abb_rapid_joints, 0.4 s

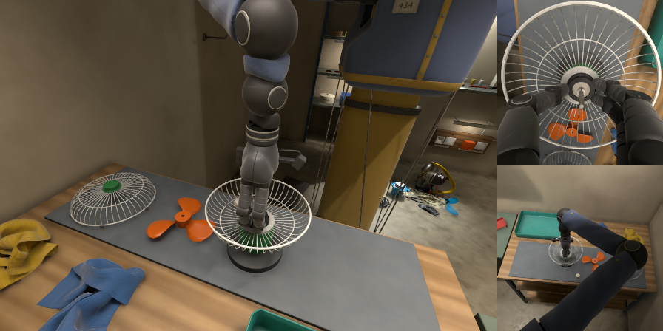R joints 89 42 -107 97 -72 -2 137, 772 -271 133, -1 1 -100, 99 13 -1, 39, tips 0 -31 176, 15 30 178, -15 31 178. Torso joints 861. Base. Camera 1147 -139 490, -79 -34 -51, -41 91 4
MoveAbsJ [89.1,41.9,-107.5,96.7,-72.0,-2.4,136.8], vmax, fine, tool0;
g_MoveTo 39.1;
Set_thumb [0.0,-31.2,176.3];
Set_index [15.2,30.2,178.0];
Set_middle [-15.2,30.6,177.9];
Set_torso [860.8];
Set_base [0.0,0.0,0.0];

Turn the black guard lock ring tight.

MoveAbsJ [89.1,41.9,-107.3,96.7,-72.1,-2.3,137.7], vmax, fine, tool0;
g_MoveTo 47.4;
Set_thumb [0.0,-36.1,176.5];
Set_index [15.2,35.0,178.1];
Set_middle [-15.2,35.5,178.1];
